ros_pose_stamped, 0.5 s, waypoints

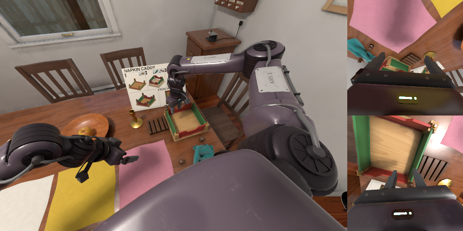R 499 -307 132, 1 0 -100, -12 99 0, 44. L 388 29 185, 17 -39 -91, 92 39 0, 110. Base. Head -33 52. Camera 118 -42 673, 51 -33 -79, -54 -84 0
right_pose: {position: {x: 0.4989, y: -0.3073, z: 0.1324}, orientation: {x: -0.060, y: 0.998, z: -0.001, w: 0.003}}
right_gripper: {position: 0.0436}
left_pose: {position: {x: 0.3878, y: 0.0293, z: 0.1848}, orientation: {x: 0.539, y: 0.814, z: -0.119, w: 0.180}}
left_gripper: {position: 0.1100}
base: {forward: 0.0000, left: 0.0000, turn_left: 0.000}
head: {pan: -0.576, tilt: 0.908}

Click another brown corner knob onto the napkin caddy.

right_pose: {position: {x: 0.3026, y: -0.3618, z: 0.1200}, orientation: {x: 0.108, y: 0.994, z: 0.001, w: 0.001}}
left_pose: {position: {x: 0.3882, y: 0.0293, z: 0.1842}, orientation: {x: 0.539, y: 0.814, z: -0.119, w: 0.180}}
